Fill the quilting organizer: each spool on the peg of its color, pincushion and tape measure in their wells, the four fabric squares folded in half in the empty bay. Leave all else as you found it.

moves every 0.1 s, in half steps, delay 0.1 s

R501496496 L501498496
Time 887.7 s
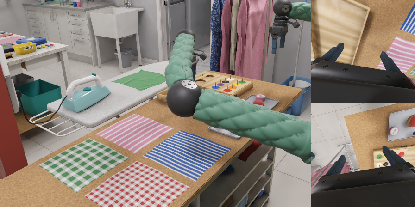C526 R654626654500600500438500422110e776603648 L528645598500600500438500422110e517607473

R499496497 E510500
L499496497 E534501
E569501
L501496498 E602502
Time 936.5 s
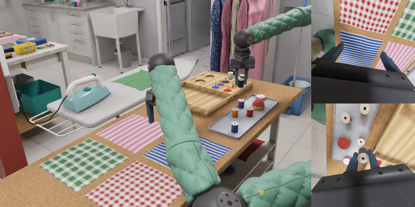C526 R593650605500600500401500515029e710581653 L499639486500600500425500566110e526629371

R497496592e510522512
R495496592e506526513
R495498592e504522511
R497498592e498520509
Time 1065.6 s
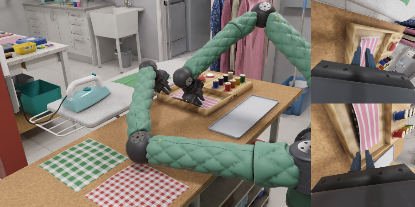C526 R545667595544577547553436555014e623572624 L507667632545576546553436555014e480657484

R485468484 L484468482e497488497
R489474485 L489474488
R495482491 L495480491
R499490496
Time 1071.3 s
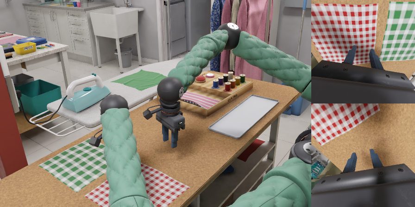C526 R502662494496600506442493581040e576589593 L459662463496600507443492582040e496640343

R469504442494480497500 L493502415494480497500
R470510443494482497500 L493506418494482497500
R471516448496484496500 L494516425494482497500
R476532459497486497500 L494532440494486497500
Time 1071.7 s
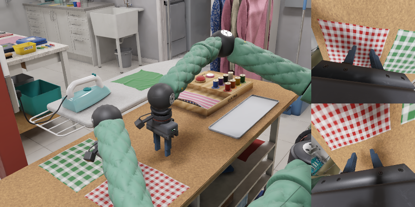C526 R495663482498600502431497573040e568595584 L457663445498600503432497573040e506642333

R483548469497488500500 L496548457497490497500
R492554485497494500500 L500554479499494499500
R499550496e482532486 L503548492
R503542500 L503542500
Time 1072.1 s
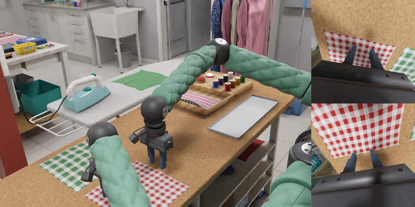C526 R491672475500600500426500567040e562602579 L455672436500600501426500567040e513643326

R503532500 L503532500
R503524500 L503522500
R503516500 L503514500
hold
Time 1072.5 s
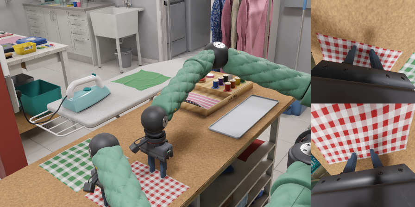C526 R491680475500600500426500567040e561605579 L455680435500600500426500567040e514643325

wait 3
L503500500
R503502500
hold
hold
R503500500
R504500502500500500490 L501500501500500500490
R503500503500500500490 L501500501500500500490
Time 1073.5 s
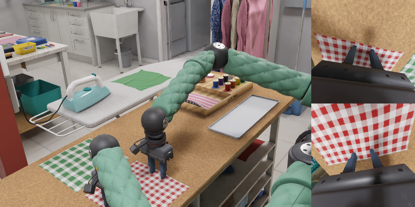C526 R491681475500600500426500567040e561605579 L455681436500600500426500567040e514643325

R501500501500500500490 L503500500500500500490
R503500500500500500490 L503500500500500500490
R503500500500500500490 L503500500500500500490
R503502500500500500490 L503500500500500500490
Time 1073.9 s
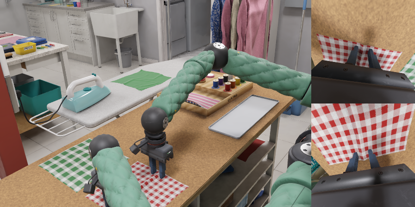C526 R491681475500600500426500567027e561605579 L455681436500600500426500567022e514643325

R503500500500500500490 L503500500500500500490
R503500500500500500490 L503500500500500500490
R503500500500500500490 L503500500500500500494
R503502500500500500491 L503500500500500500494
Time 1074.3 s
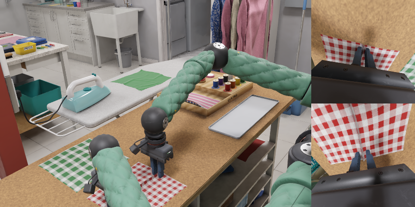C526 R491681475500600500426500567011e561605579 L455681436500600500426500567003e514643325

R503502500500500500494
R503500500500500500495
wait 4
R501502501
hold
hold
R501500501
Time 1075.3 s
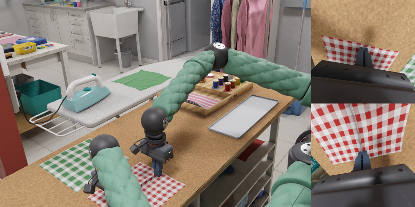C526 R491681475500600500426500567002e561605579 L455681436500600500426500567002e514643325

hold
hold
hold
hold
hold
R501502501
hold
hold
R501500501
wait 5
R501502501
hold
R501500501
hold
hold
hold
R501502501
hold
R501500501
hold
hold
hold
R501502501
hold
R501500501
hold
hold
hold
R501502501
hold
hold
R501496501 L501496501
R501490501501498501500 L501490501
R503480500 L503480500499498501500
R506470500 L504468499
R506460500 L503458500
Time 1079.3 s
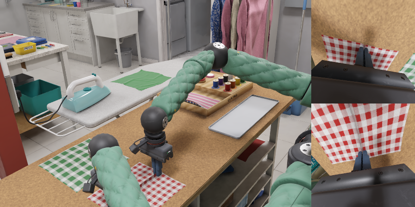C526 R490680475500600500425500567002e561605579 L455680436500600500425500567002e513643326

R504454502 L503452500
R501450501 L503450500
R503448500 L503448500
R503446500 L501446501
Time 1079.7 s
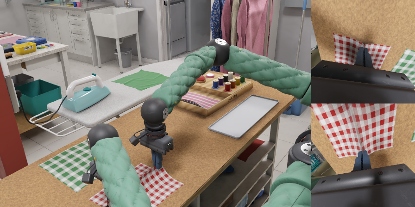C526 R491671475500600500425499566002e562601579 L455671435500600500425500566002e512643327

R503446500 L503446503
R503446500 L503446500
R503446500 L503446500
R503448500 L503446500
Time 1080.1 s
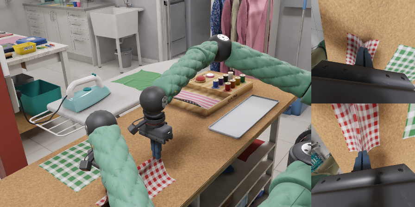C526 R491661475500600500425499567002e564596578 L455661436500600500425500566002e510642329

R503448500 L504448502
R503448500 L503448500
R504452502 L503450500
R504458499 L503458500
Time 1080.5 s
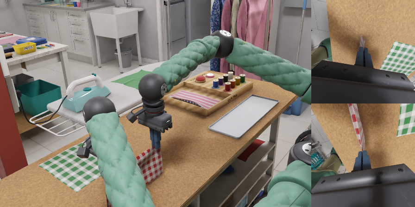C526 R491652475500600500425499567002e566592577 L455652436500600500425500566002e508641331

R503466500 L503466500
R503476500 L503474500
R503484500 L501482501
R503490500
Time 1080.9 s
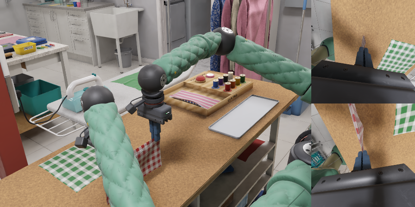C526 R491644475500600501425499567002e567589577 L455644435500600500425500566002e506640333

hold
hold
L504496499
hold
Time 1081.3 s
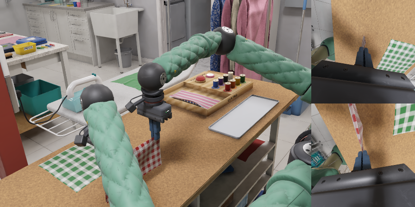C526 R491643475500600501425499567002e567588576 L455643436500600500425500566002e505640334

hold
R504498502 L504496502
R506498503 L506496503
hold
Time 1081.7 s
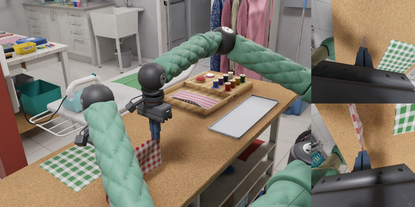C526 R491643475500600501425499567002e567588576 L455643436500600500425500566002e505640333

hold
hold
R506496503500502500500 L503496506500502500500
R510496508 L505496512500504500500
R515496516500506500500 L507494523500506500500
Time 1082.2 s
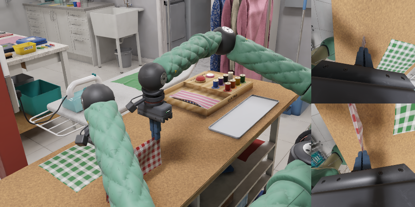C526 R491643475500600501426499567002e567588577 L456643436500600500425500567002e505640334

R520496522500508500500e508498515 L510494532500508500500
R524494529499510501500e512496522 L511494542500510500500
R528494534500512500500 L513494547500512500500
R534496540500514500500 L516494559500514500500e470492535
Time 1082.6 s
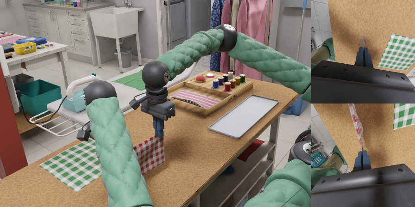C526 R494643479500600500428499570002e570586581 L456643441500600500429500570002e501640338

R539494546500516500500 L518494570501516501500
R540494550500518500500 L519492575501518501500
R541492552500518500500 L520494579500518500500
R541494552500518500500 L522494580500518500500
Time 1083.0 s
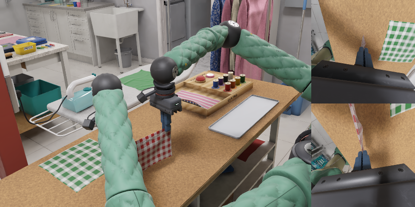C526 R501642488499600500437499578002e577585590 L460642455500600500437500578002e495638346

R541492552500518500500 L522494580500518500500
R540494550500520497500 L520492579500520500500
R540492550500520497500 L522492580500520500500
R537494550500518500500e536494537 L523494579500518500500e466486566
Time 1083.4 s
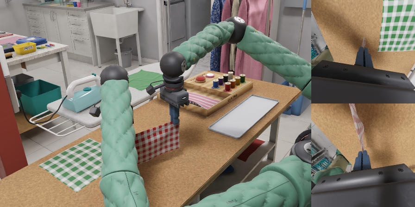C526 R509641499500600500448500585002e585583600 L463641472500600500448500586002e486636359

R539494549500518500500 L523494579500518500500e472470561
R539492549500520500500 L525492580501518501500e473470562
R539492549500520500500 L525492580501520501500e474470567
R537494550500518500500 L525494580500520500500e476470568
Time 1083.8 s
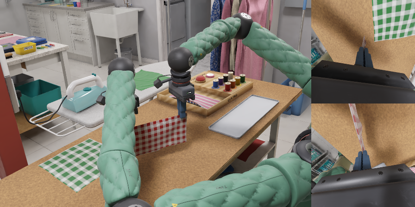C526 R516641509500600500460500592002e594580608 L467641488500600500460500592002e480631372

R536496548500518500500 L525494580500518500500e475478571
R536494548500518500500 L526494582500518500500e477478575
R534494550500518500500 L526494582500518500500e483466570
R534494550501518499500 L527492581501518501500e485466570
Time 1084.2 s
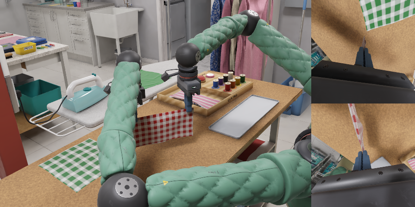C526 R523640519500600500473500596002e604579616 L472640505500600499473501596002e475625386

R536494548501518499500 L527492581501518501500e484480577
R535494547500518500500 L527494581500518500500e482494581
R532494550500518500500 L529496582501518499500e485494587
R532496550500516500500 L529496582500516500500e488494584
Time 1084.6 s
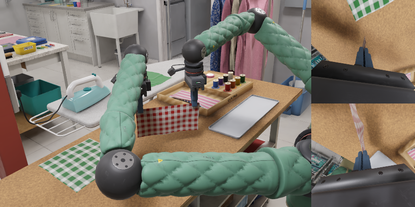C526 R530640529500600500485500599002e614578623 L477639521500600499486501599002e472619401

R533496548500516500500 L529494579501516501500e490494584
R532494550500518500500 L530494581501518501500e492496586
R532494550500518500500 L532494579500518500500e495496586
R532496550500516500500 L533496581500516500500e497498589
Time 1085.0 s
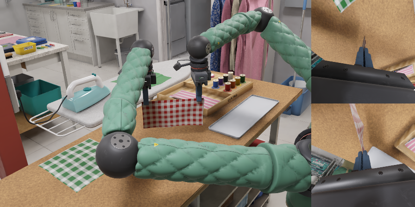C526 R535639540500600500497500600002e625579629 L482639538500600500498500600002e470616417

R530496551500516500500 L533496581500516500500e500498589
R530496551500516500500 L532496582501516501500e503498589
R530496551500516500500 L532496582501516501500e506498589
R530496551500516500500 L532496579500516500500e509500590
